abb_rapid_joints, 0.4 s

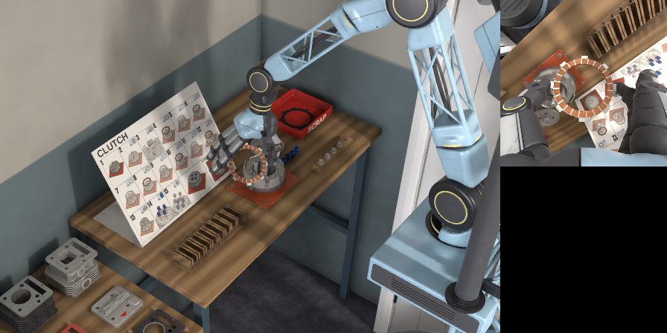R joints 6 21 17 117 3 36 -46, 640 122 154, 10 15 -98, 59 79 18, 117, tips 0 -72 176, 30 105 172, 0 69 179, -30 100 173. Torso joints 488. Base. Camera -359 1367 1486, 47 -60 -65, -78 -63 1
MoveAbsJ [6.4,20.8,17.4,116.7,2.5,36.4,-46.0], vmax, fine, tool0;
g_MoveTo 117.4;
Set_thumb [0.0,-71.6,176.5];
Set_index [30.3,104.7,172.3];
Set_middle [0.0,69.1,178.6];
Set_ring [-30.3,99.8,173.4];
Set_torso [487.7];
Set_base [0.0,0.0,0.0];

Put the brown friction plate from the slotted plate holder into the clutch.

MoveAbsJ [13.6,32.6,20.0,101.3,2.3,63.2,-68.6], vmax, fine, tool0;
g_MoveTo 102.7;
Set_thumb [0.0,-66.9,177.1];
Set_index [30.3,111.2,167.3];
Set_middle [0.0,62.0,179.4];
Set_ring [-30.3,99.5,173.5];
Set_torso [486.8];
